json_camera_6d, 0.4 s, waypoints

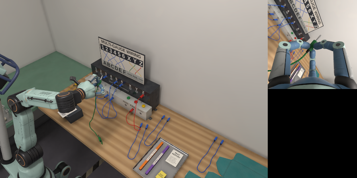R -181 -29 1136, 44 -34 83, 82 -22 -53, 13, tips 0 -16 132, 11 6 131, -13 8 132. Base. Camera 1186, -3 -76 -65
{"arm": {"position": [-0.181, -0.029, 1.136], "rotation": [-0.359, -0.914, -0.186, 0.823, -0.216, -0.525], "gripper": 0.013, "thumb": [0.000, -0.016, 0.132], "index": [0.011, 0.006, 0.131], "middle": [-0.013, 0.008, 0.132]}, "base": [0.000, 0.000, 0.000]}

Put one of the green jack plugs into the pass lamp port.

{"arm": {"position": [-0.117, 0.100, 1.189], "rotation": [-0.136, -0.991, 0.014, 0.811, -0.119, -0.573], "gripper": 0.000, "thumb": [-0.001, -0.006, 0.125], "index": [0.011, 0.006, 0.131], "middle": [-0.002, -0.004, 0.121]}, "base": [0.000, 0.000, 0.000]}
